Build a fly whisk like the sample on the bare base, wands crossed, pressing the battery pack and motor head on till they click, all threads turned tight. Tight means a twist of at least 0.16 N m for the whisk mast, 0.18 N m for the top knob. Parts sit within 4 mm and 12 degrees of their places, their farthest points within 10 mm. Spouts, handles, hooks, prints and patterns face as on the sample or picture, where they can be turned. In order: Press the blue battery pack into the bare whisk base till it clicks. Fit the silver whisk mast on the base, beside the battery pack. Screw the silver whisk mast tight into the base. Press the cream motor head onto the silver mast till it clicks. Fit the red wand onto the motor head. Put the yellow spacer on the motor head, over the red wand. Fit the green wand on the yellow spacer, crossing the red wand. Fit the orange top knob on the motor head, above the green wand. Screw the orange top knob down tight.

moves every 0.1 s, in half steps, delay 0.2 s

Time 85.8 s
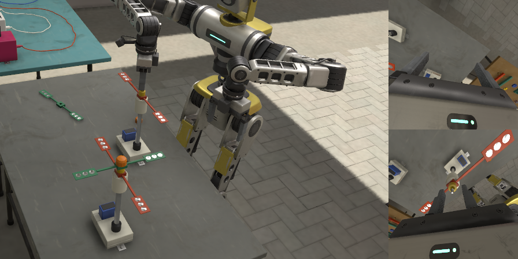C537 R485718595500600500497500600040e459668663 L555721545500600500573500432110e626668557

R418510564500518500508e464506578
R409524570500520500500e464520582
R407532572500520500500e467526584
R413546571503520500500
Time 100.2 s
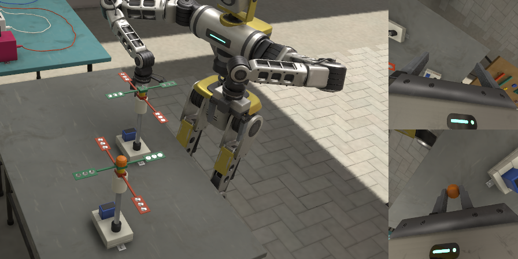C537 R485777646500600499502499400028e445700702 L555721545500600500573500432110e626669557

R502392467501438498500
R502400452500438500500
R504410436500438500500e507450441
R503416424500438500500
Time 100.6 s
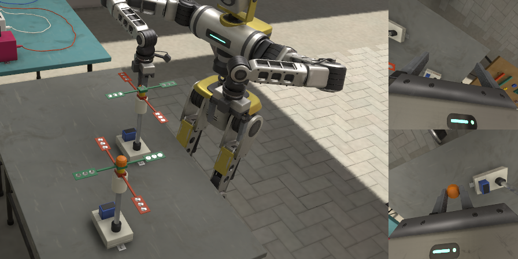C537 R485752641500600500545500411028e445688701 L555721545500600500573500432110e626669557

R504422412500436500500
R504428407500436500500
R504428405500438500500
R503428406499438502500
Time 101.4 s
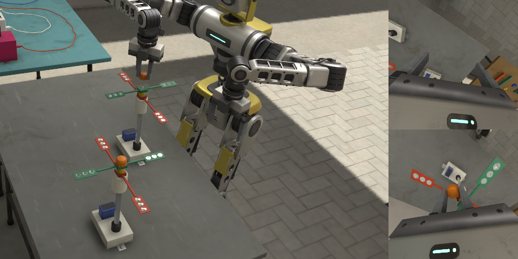C537 R487719606500600500598500481028e454673669 L555721545500600500573500432110e626668557

R500500466499476502500
R500516483499488502500
R499520494
R498516499498498499500
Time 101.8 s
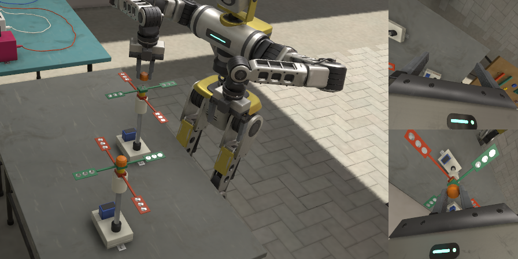C537 R488713594500600500600500509028e460672659 L555721545500600500573500432110e626668557

R500510500
R500504500500500500500
hold
hold
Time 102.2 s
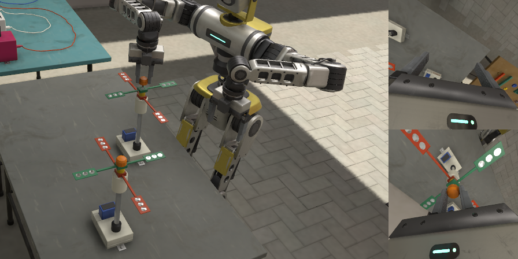C537 R487716593500600500599500512028e459674659 L555721545500600500573500432110e626668557

hold
R500502500
R500504500
R499506502
R499508502e499496504
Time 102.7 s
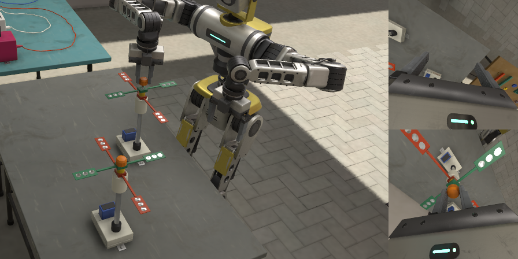C537 R487717593500600500599500511028e459674658 L555721545500600500573500432110e626668557

R499510502
R500510500
R500512500
R500514500
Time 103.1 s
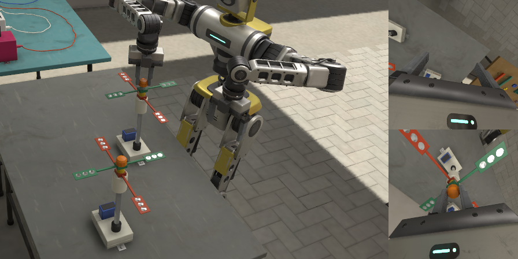C537 R487718593500600500599500511028e459673659 L555721545500600500573500432110e626669557

R500510500
R500506500500504500500
R500502500500522500500
R500502500500546500500
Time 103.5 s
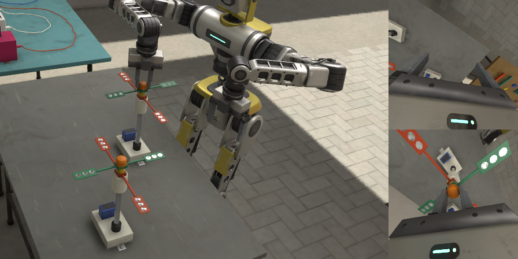C537 R487721593500600500599500511028e459675659 L555721545500600500573500432110e626669557

R500502500500574500500
R500502500500596500500
R500502500500606500500
R499502502500606500500e502484504
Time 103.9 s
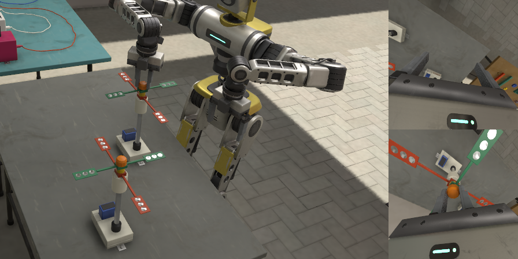C537 R487721593500600500592500461028e459674659 L555721545500600500573500432110e626669557

R499502502500606500500
R499502502500608500500
R500502500502608501500
R500502500502608501500e506482502
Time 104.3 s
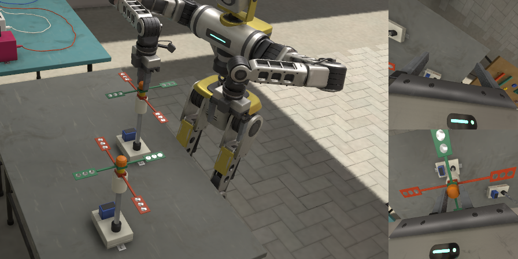C537 R487721593500600499547499412028e459671660 L555721545500600500573500432110e626668557

R499502502500608500500
R499502502500608500500
R499502502500608500500
R500502500503608500500e509482501
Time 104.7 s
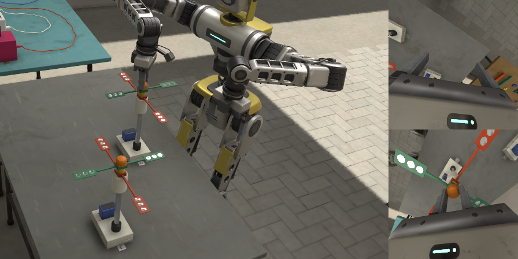C537 R487721593500600499461499408028e460667661 L555721545500600500573500432110e626668557

R500502500503608500500
R500502500500608500500
R500502503500608500500e510478503
R502502501500608500500
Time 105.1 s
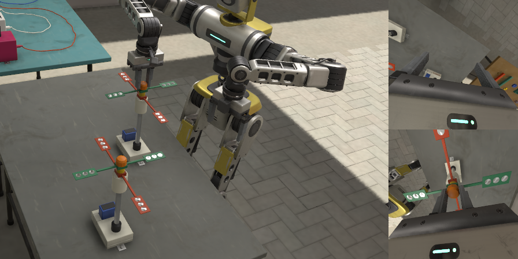C537 R487721593500600500411500454028e462664661 L555721545500600500573500432110e626668557

R500502500502608501500
R500502500503608500500
R500502500500608500500e514476500
R502502501500608500500
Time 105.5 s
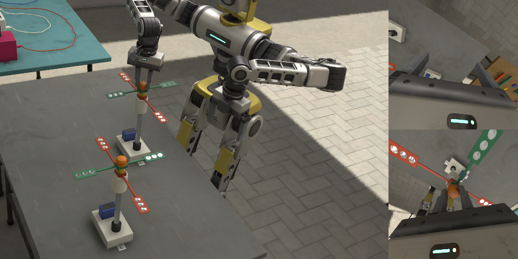C537 R487721593500600500405500531028e464660661 L555721545500600500573500432110e626669557

R502502501500608500500
R500502500500608500500
R500502500500608500500
R500502500500608500500e523474499
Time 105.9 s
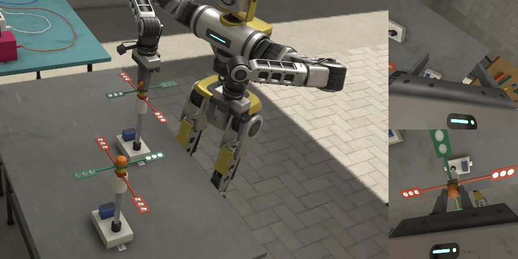C537 R487721593500600500464500593028e468654662 L555721545500600500573500432110e626668557

R500502500500606500500
R500502500500606500500
R500502500500608500500
R500502500500604500500
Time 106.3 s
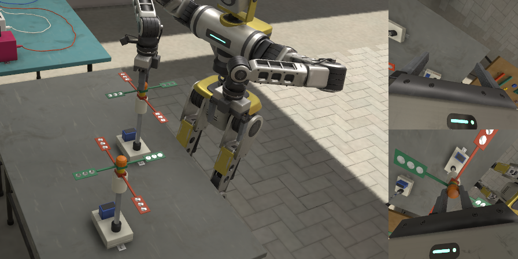C537 R487721593500600500531500595028e471650662 L555721545500600500573500432110e626669557

R500502500500586500500
R500502500500562500500
R500502500500534500500
hold
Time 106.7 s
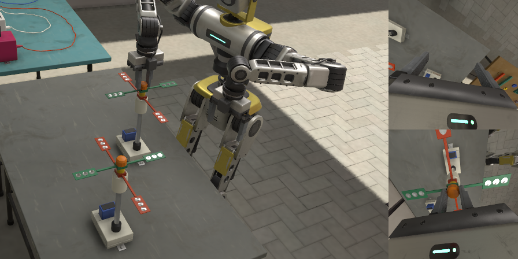C537 R487721593500600500584500554028e476646662 L555721545500600500573500432110e626669557

hold
R500502500500476500514
R500502500500450500500
R500502500500422500500
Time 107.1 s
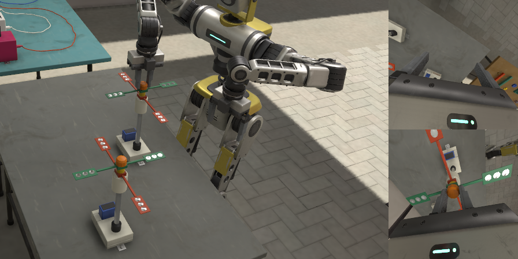C537 R487721593500600500589500546028e477645662 L555721545500600500573500432110e626669557

R501498498500402500500
R500498500500392500500e478520499
R498498499500390500500
R500500500500390500500
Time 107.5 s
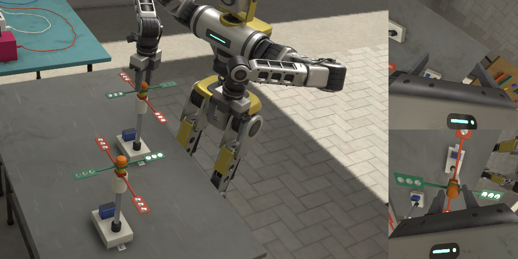C537 R488721593500600500547500589042e473648662 L555721545500600500573500432110e626669557

R500502500500390500500
R500500500500390500500
R500500500500390500500
R500500500500390500500
